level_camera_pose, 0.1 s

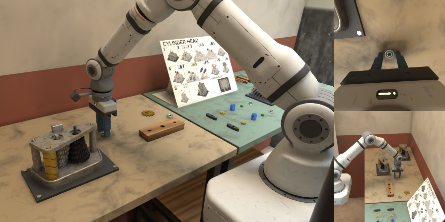R -191 476 835, 1 100 0, -63 0 78, 38. Base. Camera 496, 2 42 91, 100 -6 0
R452619459501600500437500578038 B500500500

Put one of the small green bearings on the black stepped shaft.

R452620459500600500437500578038
